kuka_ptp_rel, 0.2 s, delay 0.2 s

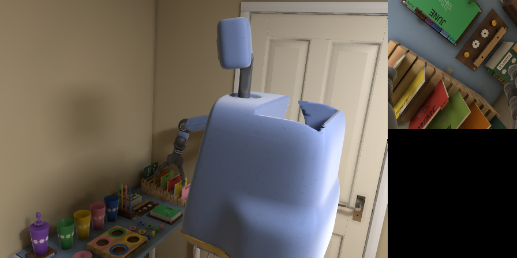R joints 72 71 -89 86 -60 3 68, 747 -630 176, 18 18 -97, 79 57 25, 152, tips 0 -95 175, 15 94 177, -15 94 176. Torso joints 920. Base. Camera -346 992 1034, 48 -84 -26, -86 -51 6

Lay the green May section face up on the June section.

PTP_REL {A1 -0.21, A2 1.71, A3 -0.26, A4 0.43, A5 6.15, A6 -3.00, A7 -12.42}
GRIP(152.1)
